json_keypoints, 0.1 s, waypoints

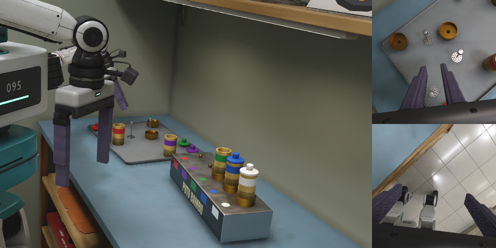R 424 -121 260, 0 0 -100, 0 -100 0, 128. L 4 799 111, 43 16 -89, 35 -94 0, 28. Base. Camera 911 -870 637, -34 89 -29, 92 38 9
{"right": {"points": [423.5, -121.0, 380.5, 423.5, -46.9, 260.6, 423.6, -194.9, 260.4]}, "left": {"points": [-48.0, 780.6, 217.2, 12.1, 776.9, 110.8, -4.4, 821.8, 110.6]}, "base": [0.0, 0.0, 0.000]}

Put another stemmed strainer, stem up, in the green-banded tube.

{"right": {"points": [423.4, -121.9, 380.5, 423.4, -47.8, 260.5, 423.5, -195.8, 260.4]}, "left": {"points": [-97.0, 782.1, 208.8, -34.9, 775.2, 103.6, -48.5, 821.0, 103.4]}}
